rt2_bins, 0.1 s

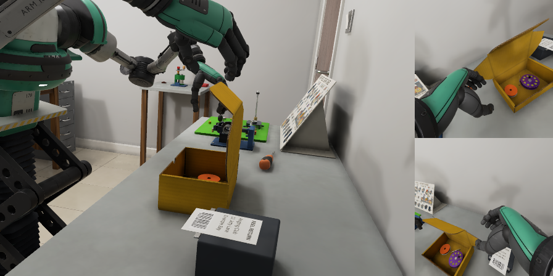R 586 -210 319, -2 64 -77, 98 17 12, 39, tips 15 20 124, 21 75 125, 4 74 125, -13 75 122, -27 77 109. L 501 151 182, 4 -33 -94, -99 9 -8, 53, tips 15 -14 124, 21 -82 126, 4 -81 125, -12 -82 122, -27 -83 109. Base. Camera 714 -755 344, -22 94 -26, 97 24 8

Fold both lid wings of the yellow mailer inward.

0 132 133 116 128 128 128 150 128 128 128 128 128 128 128 128 128 128 128 128 128 128 128 136 132 132 117 128 128 129 128 126 128 128 127 128 128 127 128 128 129 128 128 130 128 128 128 128
